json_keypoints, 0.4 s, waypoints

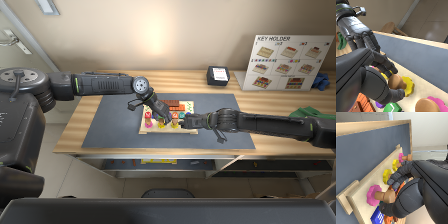R 434 -94 62, 60 8 -79, -14 99 -1, 35, tips 13 16 104, 20 63 105, 5 63 105, -9 34 53, -18 34 48. L 443 31 65, 0 0 -100, 40 92 1, 30, tips 14 -18 104, 20 -61 105, 5 -61 105, -8 -34 53, -18 -33 48. Base. Head 0 54. Camera 127 -1 573, 59 0 -81, 0 -100 0
{"right": {"points": [361.1, -104.3, 157.0, 437.7, -121.6, 62.1, 429.8, -67.4, 61.7], "thumb": [12.5, 15.5, 103.9], "index": [19.7, 63.0, 105.0], "middle": [5.4, 62.9, 104.8], "ring": [-8.6, 33.6, 53.4], "little": [-18.4, 33.7, 48.1]}, "left": {"points": [442.9, 30.4, 185.4, 453.3, 54.1, 65.6, 433.3, 7.8, 65.3], "thumb": [13.5, -17.8, 104.3], "index": [20.3, -60.8, 105.3], "middle": [5.2, -61.0, 105.5], "ring": [-8.3, -34.1, 53.1], "little": [-18.4, -33.2, 47.7]}, "base": [0.0, 0.0, 0.000], "head": [0.001, 0.941]}

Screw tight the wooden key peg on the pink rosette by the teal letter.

{"right": {"points": [368.5, -119.6, 159.6, 446.6, -122.9, 64.9, 431.2, -72.4, 65.1], "thumb": [12.0, 16.6, 104.0], "index": [19.5, 62.5, 105.0], "middle": [5.4, 62.6, 104.6], "ring": [-8.6, 33.6, 54.8], "little": [-18.2, 33.7, 48.4]}, "left": {"points": [443.0, 30.5, 185.7, 450.2, 54.7, 65.8, 436.1, 6.4, 65.7], "thumb": [13.1, -18.1, 104.3], "index": [20.3, -61.4, 105.3], "middle": [5.3, -60.8, 105.5], "ring": [-8.3, -34.3, 55.2], "little": [-17.4, -32.2, 49.7]}}
